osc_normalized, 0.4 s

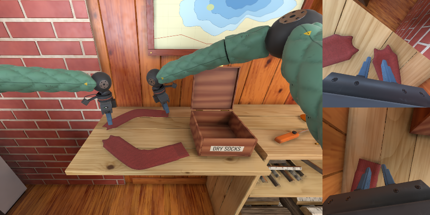R 846 -58 33, 10 -29 -95, -95 -31 0, 31. L 747 241 29, 0 0 -100, 95 31 0, 31. Head -2 29. Camera 155 -1 434, 87 -4 -49, -4 -100 0

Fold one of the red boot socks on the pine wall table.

[0.025, -0.003, -0.175, -0.001, 0.002, -0.014, 0.44, 0.038, -0.013, -0.174, 0.011, 0.000, 0.013, 0.44, 0.000, 0.000]
